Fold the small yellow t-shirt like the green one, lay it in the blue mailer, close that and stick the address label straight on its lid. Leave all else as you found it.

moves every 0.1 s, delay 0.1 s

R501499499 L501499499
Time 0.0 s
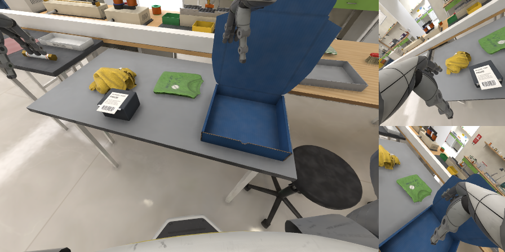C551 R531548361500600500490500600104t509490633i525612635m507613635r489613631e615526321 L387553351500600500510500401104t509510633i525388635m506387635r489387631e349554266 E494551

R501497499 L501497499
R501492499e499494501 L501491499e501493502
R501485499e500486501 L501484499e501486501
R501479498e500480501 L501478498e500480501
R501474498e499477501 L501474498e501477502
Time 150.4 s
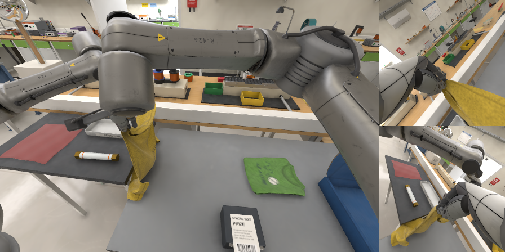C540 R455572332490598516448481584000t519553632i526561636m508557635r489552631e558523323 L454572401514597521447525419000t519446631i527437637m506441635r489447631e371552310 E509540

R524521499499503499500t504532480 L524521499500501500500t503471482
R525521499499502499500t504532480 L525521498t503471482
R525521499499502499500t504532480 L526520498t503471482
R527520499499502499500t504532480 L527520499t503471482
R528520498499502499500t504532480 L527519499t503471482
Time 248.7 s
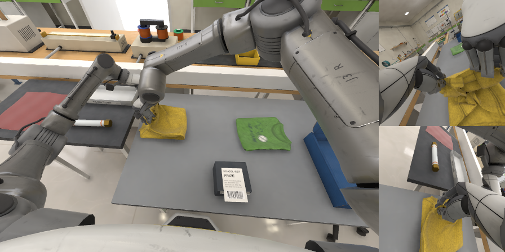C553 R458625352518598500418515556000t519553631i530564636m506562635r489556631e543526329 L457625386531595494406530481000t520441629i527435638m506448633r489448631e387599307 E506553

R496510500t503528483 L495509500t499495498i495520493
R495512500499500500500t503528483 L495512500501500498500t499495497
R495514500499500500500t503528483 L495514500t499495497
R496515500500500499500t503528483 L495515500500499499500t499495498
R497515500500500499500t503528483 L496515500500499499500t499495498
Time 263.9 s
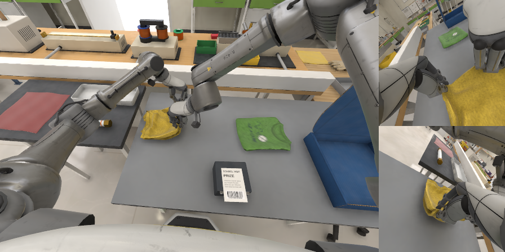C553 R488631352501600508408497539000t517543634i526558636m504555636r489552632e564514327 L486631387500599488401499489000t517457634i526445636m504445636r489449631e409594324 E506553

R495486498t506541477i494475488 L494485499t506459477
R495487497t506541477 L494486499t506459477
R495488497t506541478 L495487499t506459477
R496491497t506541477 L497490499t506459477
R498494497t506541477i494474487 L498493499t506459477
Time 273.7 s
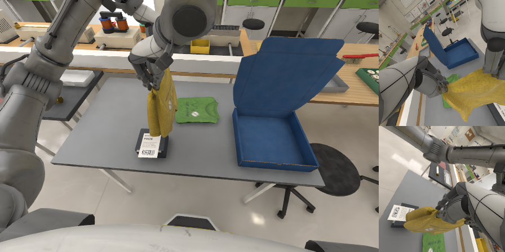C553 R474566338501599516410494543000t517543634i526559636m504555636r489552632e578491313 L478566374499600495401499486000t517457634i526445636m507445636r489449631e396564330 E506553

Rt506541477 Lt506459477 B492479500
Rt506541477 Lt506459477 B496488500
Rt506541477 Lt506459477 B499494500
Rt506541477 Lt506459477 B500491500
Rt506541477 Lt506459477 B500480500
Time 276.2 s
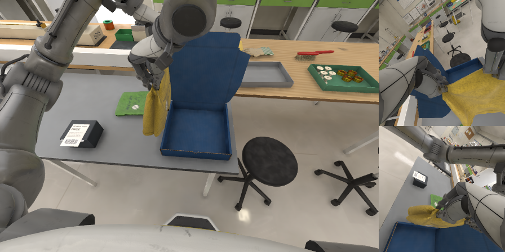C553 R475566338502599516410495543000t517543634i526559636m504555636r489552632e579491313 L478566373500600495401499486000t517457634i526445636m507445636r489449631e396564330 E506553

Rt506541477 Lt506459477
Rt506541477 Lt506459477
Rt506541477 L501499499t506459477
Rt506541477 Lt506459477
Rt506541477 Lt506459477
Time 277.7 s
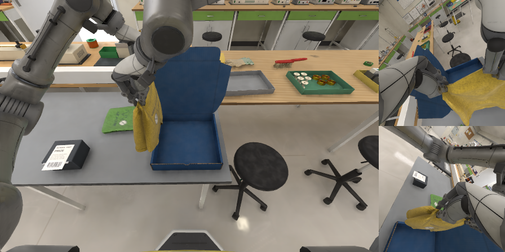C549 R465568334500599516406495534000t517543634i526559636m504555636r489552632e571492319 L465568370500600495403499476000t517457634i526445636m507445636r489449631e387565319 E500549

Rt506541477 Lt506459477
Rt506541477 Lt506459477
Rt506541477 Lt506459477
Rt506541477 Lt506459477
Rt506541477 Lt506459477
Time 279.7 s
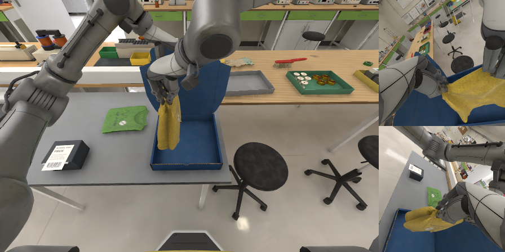C549 R485569337499598517410492542000t517543634i526559636m504555636r489552632e590492314 L485569373500600495403498476000t517457634i526445636m507445636r489449631e402564327 E500549

R530502501500504500500t506541477e527505489 L531500502t506459477
R530501501500504500500t506541477 L530501501t506459477
R530501500500504500500t506541477 L530502500t506459477
R530501500500505500500t506541477 L530501500t506459477
R530502499500505501500t506541477 L530501499t506459477
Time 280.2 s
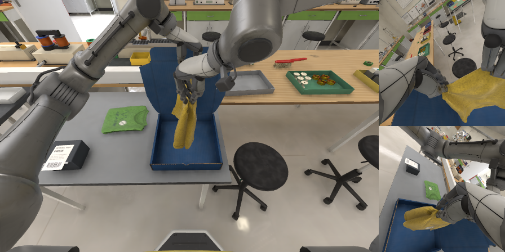C549 R502569338500598517413491549000t517543634i526559636m504555636r489552632e605494306 L501570374500600495403498476000t517457634i526445636m507445636r489449631e414563332 E500549

R530502499500505501500t506541477 L529500499t506459477
R530501499501505500500t506541477e523505482 L530501498t506459477
R530501498501505500500t506540477e524505480 L530501499t506459477
R530501498501505501500t506540477e525508479 L530501499t506459477
R531501498500505501500t506540477e523510478 L530501499t506459477
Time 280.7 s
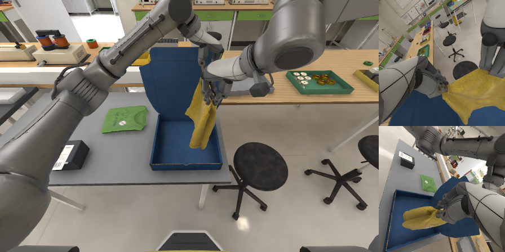C549 R518571338500598519418489557000t517544634i526559636m504555636r489552632e620498296 L518571374500600495403498476000t517457634i526445636m507445636r489449631e427562335 E500549

R531501499500505500500t506540477 L531501499t506459477
R530502498501505500500t506540477 L530501499t506459477
R529502499501505500500t506540477 L529502499t506459477
R528502499500505500500t506540477 L528502498t506459477
R527503498500506501500t506540477 L527503498t506459477
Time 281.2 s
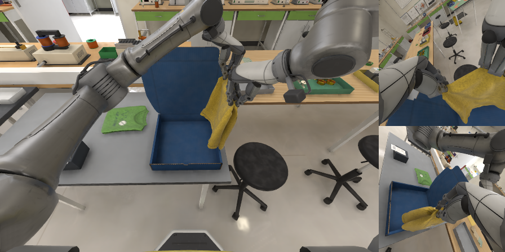C549 R536572339500598520424487563000t517544634i526559636m504555636r489552632e633503282 L535572374499600494403498476000t517457634i526445636m507445636r489449631e441559336 E500549

R526504498501505501500t506540477 L526503499t506459477
R526506499501503500500t506540477 L526506499t506459477
R526510499500502500500t506540477 L526510499t506459477
R526515499t506540477 L526515499t506459477
R524520499t506540477 L523520499t506459477
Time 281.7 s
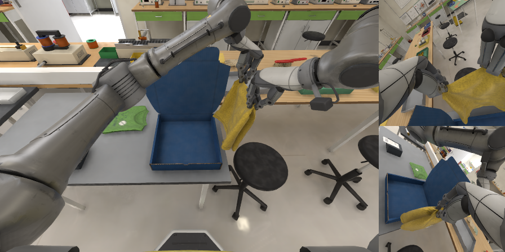C549 R551576339499598521429485569000t517544634i526559636m504555636r489552632e641510269 L551576375500600495403498476000t517457634i526445636m507445636r489449631e454558335 E500549

R516523499t506540477e504506493 L516522499t506459477
R507524498t506540477 L506523499t506459477
R494525498t506540477 L494525499t506459477
R484526498t506540477 L485526499t506459477
R478521499t506540477 L479522499t506459477
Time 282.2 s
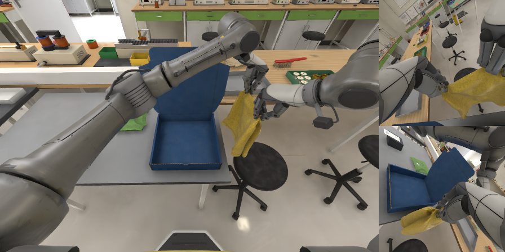C549 R558589339499598521429485569000t517544634i526559636m504555636r489552632e643514267 L557589375500600495403498476000t517457634i526445636m507445636r489449631e458565334 E500549

R476515499t506540477 L476516499t506459477
R473510498t506540477 L473510499t506459477
R469507498t506540477 L470506498t506459477
R466505498t506540477 L468505499t506459477
R466505498t506540477 L467505499t506459477
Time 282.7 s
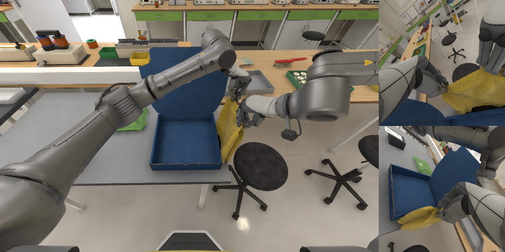C549 R545598339500598521429485569000t517544634i526559636m504555636r489552632e637515284 L545597374500600496403499476000t517457634i526445636m507445636r489449631e446574333 E500549

R468507498t506540477e476504537 L468507499t506459477
R469509498t506540477 L470509499t506459477
R470510498t506540477 L471510499t506459477
R472511498t506540477 L473511499t506459477
R473511498t506540477 L475511499t506459477
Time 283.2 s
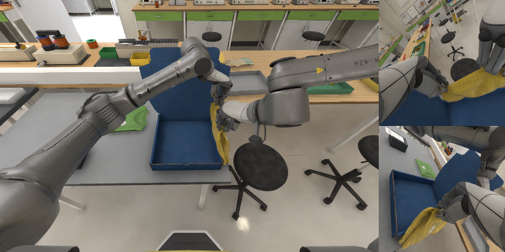C549 R529603338500598520429486569000t517544634i526559636m504555636r489552632e625519303 L529603374500600495403499476000t517457634i526445636m507445636r489449631e432580331 E500549

R477511498t506540477 L477511499t506459477
R482509498t506540477 L483509499t506459477
R487506498t506540477 L488505500t506459477
R493502498t506540477 L494502499t506459477
Rt506540477 Lt506459477
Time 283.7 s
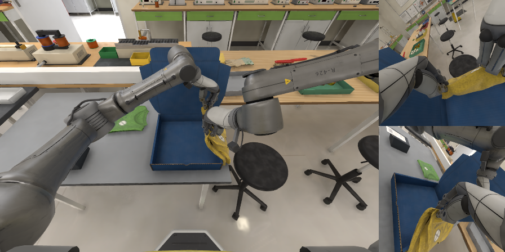C549 R519609338500598520429486569000t517544634i526559636m504555636r489552632e616525314 L519609374500600495403499476000t517457634i526445636m507445636r489449631e423585328 E500549

Rt506540477 Lt506459477
Rt506540477 Lt506459477
Rt506540477 Lt506459477
R498500499t506540477 L498500499t506459477
R495502499500499499500t506540477 L496502499t506459477
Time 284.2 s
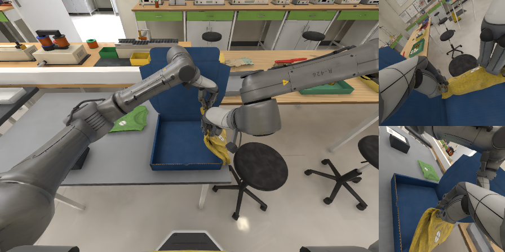C549 R518609338500598521429485569000t517544634i526559636m504555636r489552632e615525314 L518609374500600495403499476000t517457634i526445636m507445636r489449631e423585328 E500549

R492504499500498499500t506540477 L493504500t506459477
R489507499499497499500t506540477 L489507500t506459477
R487510499499496499500t506540477 L486510500t506459477
R484512499499495499500t506540477 L484512500t506459477
R482513500499494499500t506540477 L482512500t506459477
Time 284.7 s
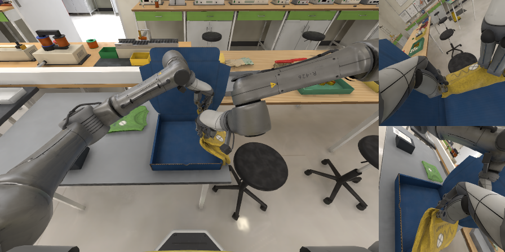C549 R513613338500598520425487565000t517544634i526559636m504555636r489552632e611527318 L513613375500600495403499476000t517457634i526445636m507445636r489449631e420587326 E500549

R481513499499494499500t506540477 L481513500t506459477
R482513499500494499500t506540477e482506512 L482513500t506459477
R482512499500494499500t506540477 L482513500t506459477
R482512499499494499500t506540477 L482512499500499501500t506459477
R482512499499494499500t506540477 L482512499t506459477
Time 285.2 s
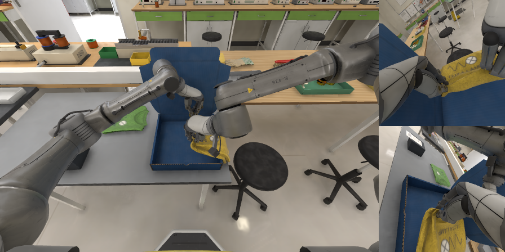C549 R504621339501598518417490556000t517544634i526559636m504555636r489552632e601531325 L504621375500600495403499476000t517457634i526445636m507445636r489449631e412591322 E500549

R482512499499494499500t506540477 L482513499499500501500t506459477
R481512498499494499500t506540477 L482512499500500502500t506459477
R482512498500494500500t506540477 L482512499500500503500t506459477
R482512498500493500500t506540477 L482512499500500503500t506459477
R482512499500493499500t506540477 L482512499500500503500t506459477
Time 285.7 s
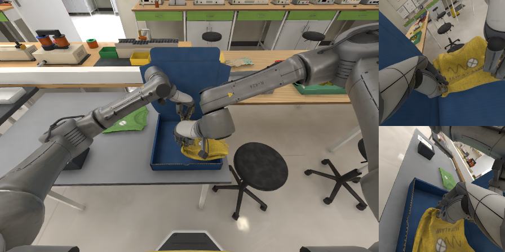C549 R494628339500599517411492546000t517544634i526559636m504555635r489552632e591535330 L494628375497600495403495475000t517457634i526445636m507445636r489449631e406593318 E500549

R481511499500494499500t506540477 L482511499500500503500t506459477
R481511499499494499500t505540477 L482511499500500503500t506459477
R482511499499495500500t505540477 L482511499500500503500t506459477
R482511498500496501500t505540477 L482511499500500503500t506459477
R482511498500497503500t505540477 L482510499500500503500t506459477
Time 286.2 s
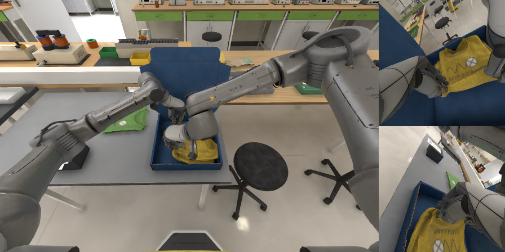C549 R483635339500599516407495535000t517544634i526559636m504555635r489552631e580538334 L483635375491599494404490475000t517457634i526445636m507445636r489449631e401595315 E500549

R482510499500499504500t505540477 L482510499500500503500t506459477
R482509499500500504500t505540477 L481509499500500504500t506459477
R482509498500500504500t505540477 L482509499500500504500t506459477
R483509499501500504500t505540477 L483508499500500503500t506459477
R485507499501500504500t505540477 L485507499500500503500t506459477
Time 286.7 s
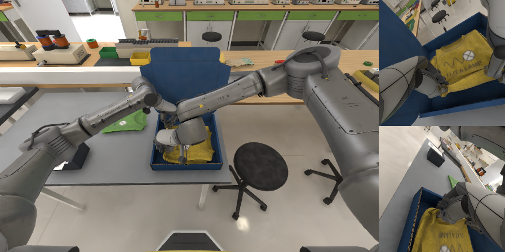C549 R473641339494599515406489534000t517544634i526559636m504555635r489552631e574548335 L473641375485599494404484475000t517457634i526445636m507445636r489449631e396595312 E500549

R489505499500501503500t505540477 L489505499t506459477
R493503498500500502500t505540477 L493503500500500502500t506459477
R497501498t505540477 L496501500t506459477
Rt505540477 Lt506459477
Rt505540477 Lt506459477
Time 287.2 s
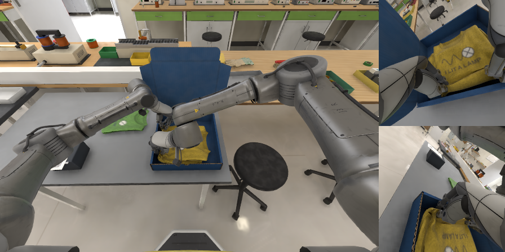C549 R468643339490598516407486533000t517544634i526559636m504555635r489552631e571554336 L468643375483598494405482475000t517457634i526445636m507445636r489449631e393595310 E500549

Rt505540477 Lt506459477
R501500499t505540477 L502499499t506459477
R503501499500500501500t505540477 L504501499t506459477
R506503499t505540477 L505502499501501500500t506459477
R507503499t505540477 L506502499t506459477
R506503499t505540477 L507503498t506459477
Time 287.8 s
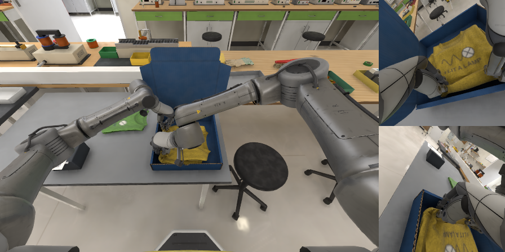C549 R469644339490598516407485534000t517544634i526559636m504555635r489552631e572555335 L469644375482598495405482476000t517457634i526445636m507445636r489449631e394595310 E500549

R506503499t505540477 L506503498t506459477
R506503499500500501500t505539478i494475487m501488493 L505502499t505460478i493525487m499514492
Rt503526487i496484492m501496496r500506500 L504501499t503473487i496515493m499506495r500494501
Rt499503497i498501498m502509499r500515500 Lt500496497i499494500m501492499r500489500
Rt498487500i499512500m502515501r500518500 Lt498512500i499489499m502486500r500479502
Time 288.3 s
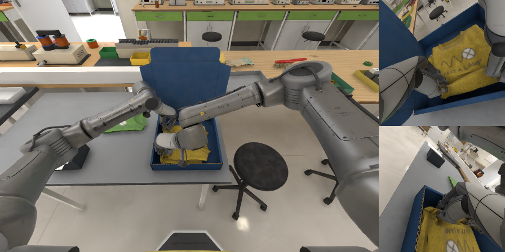C549 R471646339489598516407484533000t518544634i526560636m504556635r489554631e575556335 L472646375482598495405482476000t517457634i527445636m504444636r489446632e396596311 E500549

Rt497484501i499512499m502515501r500511500 Lt497515500i497485499m502485499r500485500
Rt497483501i500511499m502513500r500508500 Lt497517501i498485499m501488500
Rt499492501i500504500m501505500 Li499492500m500495500r500497499
Rt500499500m500501500 Lt500501500i500498500
Ri500498500m500499500
